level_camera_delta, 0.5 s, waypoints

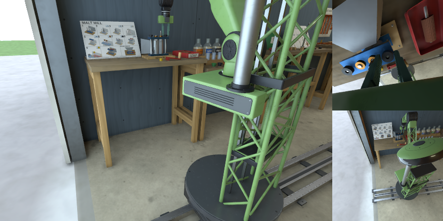R -4 51 1597, 0 100 0, 95 0 30, 32. Base. Camera 1018, 0 40 92, 100 -1 0

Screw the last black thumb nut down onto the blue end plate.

R500503500500407500500 B500500500
